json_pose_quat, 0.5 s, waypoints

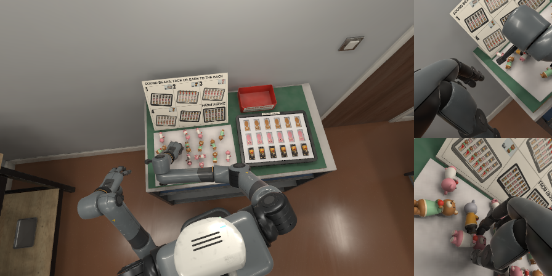R 530 -4 916, -6 -16 -99, 81 -59 5, 12, tips 17 27 123, 25 66 125, 6 44 73, -13 40 65. L 419 249 1111, 0 -1 -100, -89 45 0, 96, tips 17 13 122, 29 -106 123, 6 -107 125, -18 -107 121. Base. Camera 129 -19 2093, 33 -13 -93, -39 -92 -1
{"right": {"position": [0.530, -0.004, 0.916], "rotation": [0.058, 0.889, 0.450, -0.062], "gripper": 0.012, "thumb": [0.017, 0.027, 0.123], "index": [0.025, 0.066, 0.125], "middle": [0.006, 0.044, 0.073], "ring": [-0.013, 0.040, 0.065]}, "left": {"position": [0.419, 0.249, 1.111], "rotation": [0.002, 0.526, -0.850, 0.002], "gripper": 0.096, "thumb": [0.017, 0.013, 0.122], "index": [0.029, -0.106, 0.123], "middle": [0.006, -0.107, 0.125], "ring": [-0.018, -0.107, 0.121]}, "base": [0.000, 0.000, 0.000]}

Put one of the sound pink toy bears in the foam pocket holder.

{"right": {"position": [0.510, -0.074, 0.978], "rotation": [0.055, 0.907, 0.414, -0.062], "gripper": 0.000, "thumb": [0.018, 0.036, 0.121], "index": [0.024, 0.057, 0.122], "middle": [0.006, 0.044, 0.067], "ring": [-0.013, 0.040, 0.059]}}
